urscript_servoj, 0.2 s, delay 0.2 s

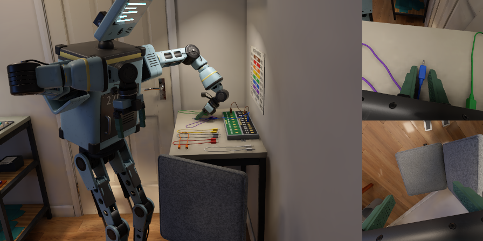R joints 132 58 -112 122 -75 85 -119, 377 -264 247, 0 0 -100, 1 100 0, 110. L joints -57 110 14 83 122 -83 8, 186 555 15, -71 -21 -67, -29 96 0, 22. Torso joints 498. Base. Camera 1125 -1091 637, -51 80 -32, 85 52 -6
servoj([2.3097, 1.0050, -1.9512, 2.1293, -1.3013, 1.4867, -2.0726]) # right
rq_move(0) # right
servoj([-0.9962, 1.9221, 0.2440, 1.4495, 2.1320, -1.4541, 0.1420]) # left
rq_move(205) # left
set_torso([0.498])
set_base([0.000, 0.000, 0.0000])

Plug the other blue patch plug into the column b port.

servoj([2.3105, 1.0035, -1.9503, 2.1289, -1.3006, 1.4873, -2.0716]) # right
servoj([-0.9951, 1.9182, 0.2441, 1.4521, 2.1302, -1.4455, 0.1449]) # left
rq_move(255) # left
set_base([0.000, 0.000, -0.0001])
